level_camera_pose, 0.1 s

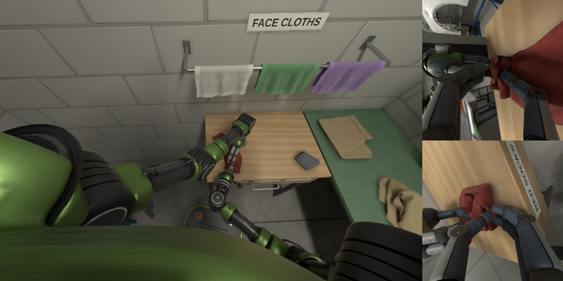R 106 815 270, 26 78 56, -33 62 -71, 0, tips 0 -6 146, 12 7 147, -12 6 148. L 112 788 320, -36 51 -78, 21 86 47, 28, tips 0 23 145, 12 -21 147, -12 -23 147. Base. Head 14 60. Camera 1637, 0 87 50, 100 0 0
R526704318526578556467562429000t500500500i500500500m500500500 L528697330464551422521586547028t500500500i500500500m500500500 B500500500 E500500

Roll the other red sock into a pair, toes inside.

R526704318526579556467562429000t500530481i500477488m500477487 L530696333464551422521586547027m500502500
